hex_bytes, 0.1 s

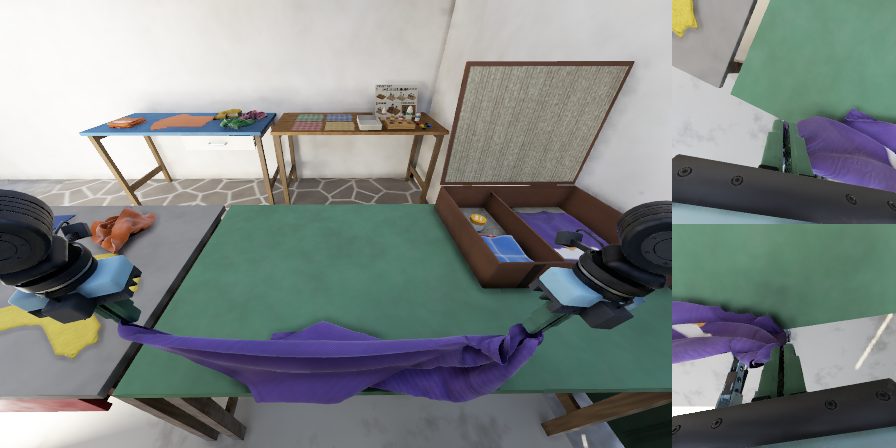R 344 378 191, -18 98 -1, 98 18 2, 3. L -358 364 201, 0 100 9, 96 -3 27, 5. Base. Head 0 39. Camera 1382, 0 63 78, 100 0 0

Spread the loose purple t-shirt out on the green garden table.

800805809800800800FA080080180A800800800F8F800800800800800
